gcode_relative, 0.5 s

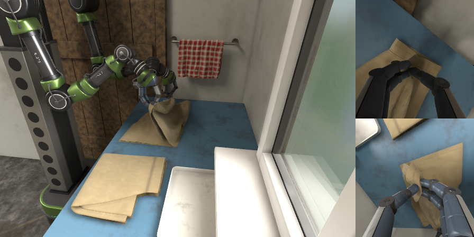R 538 -148 196, 21 -1 -98, -95 24 -20, 0, tips 0 0 143, 12 17 145, -12 15 146. L 551 238 89, 11 30 -95, 87 43 24, 0, tips 0 -3 141, 12 -16 144, -12 -14 146. Base. Camera 767 -986 597, -12 87 -48, 99 15 2

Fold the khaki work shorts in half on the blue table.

T1 G91 G1 X-40.2 Y-0.1 Z-32.5 A-2.0 B-7.7 C6.4 S0.0
T2 G91 G1 X-7.5 Y2.1 Z-9.3 A1.8 B-7.3 C-5.4 S0.0
